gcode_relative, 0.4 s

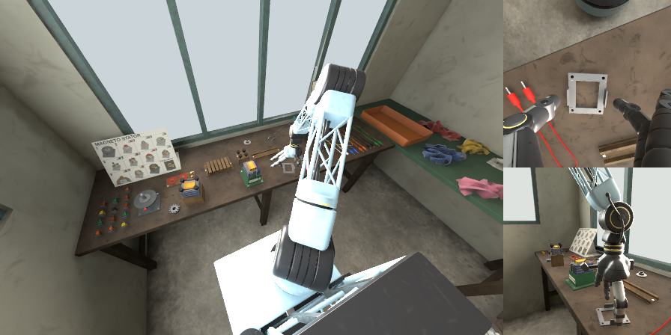R 616 -398 46, 0 0 -100, 43 90 0, 96, tips 0 -61 176, 30 123 158, 0 58 178, -30 123 158. Camera 11 171 925, 59 -27 -76, -42 -91 0

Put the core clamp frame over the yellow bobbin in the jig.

G91 G1 X0.5 Y0.1 Z-18.1 A0.0 B0.0 C0.0 S96.3
